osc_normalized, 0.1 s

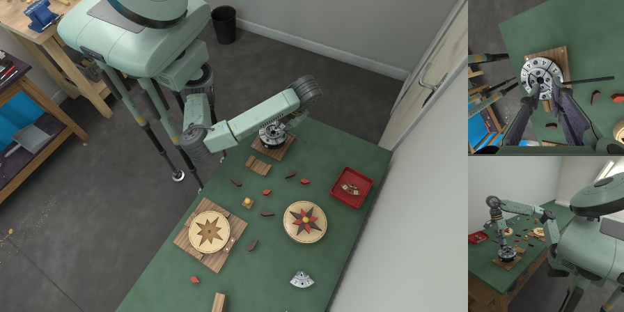R 600 9 143, -29 3 -96, 93 -22 -29, 20. Base. Camera 838 -528 996, -34 35 -87, 84 54 -11

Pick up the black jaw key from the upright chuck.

[0.044, -0.001, 0.001, 0.072, -0.044, 0.303, 0.66, 0.000, 0.000, 0.000]
